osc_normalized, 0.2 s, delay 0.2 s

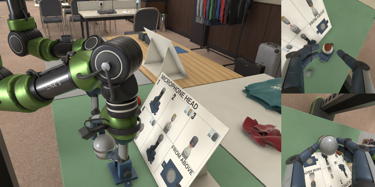R 346 -333 269, -27 47 -84, -40 74 54, 43, tips 0 -32 144, 12 28 146, -12 29 146. L 390 -154 224, 39 -48 -79, -77 -64 0, 46, tips 0 32 145, 12 -31 146, -12 -31 146. Base. Camera 333 -773 632, 19 86 -46, 98 -21 1

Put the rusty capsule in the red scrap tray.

[0.000, 0.000, 0.000, 0.000, 0.000, 0.000, 0.55, 0.000, 0.000, 0.000, 0.000, 0.000, 0.000, 0.000, 0.000, 0.000, 0.015, -0.020, -0.034, 0.000, 0.000, 0.000, 0.37, 0.000, 0.000, 0.005, 0.000, 0.002, 0.005, 0.000, -0.007, 0.000, 0.000, 0.000, 0.000]
